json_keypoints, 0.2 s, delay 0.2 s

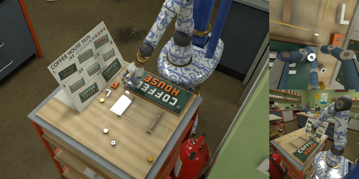R 419 -135 49, 25 -26 -93, -29 -94 18, 23, tips 0 -16 147, 22 12 146, -15 9 147. Base. Camera 1220 398 1209, -53 -33 -79, -54 84 1
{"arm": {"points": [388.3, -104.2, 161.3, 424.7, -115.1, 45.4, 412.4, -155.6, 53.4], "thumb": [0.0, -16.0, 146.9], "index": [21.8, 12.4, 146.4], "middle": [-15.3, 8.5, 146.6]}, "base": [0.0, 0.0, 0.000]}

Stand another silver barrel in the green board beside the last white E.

{"arm": {"points": [388.3, -104.2, 162.1, 424.7, -114.8, 46.2, 412.3, -155.8, 54.2], "thumb": [0.0, -17.3, 147.0], "index": [21.8, 13.0, 146.4], "middle": [-16.3, 8.8, 146.8]}, "base": [0.0, 0.1, 0.000]}
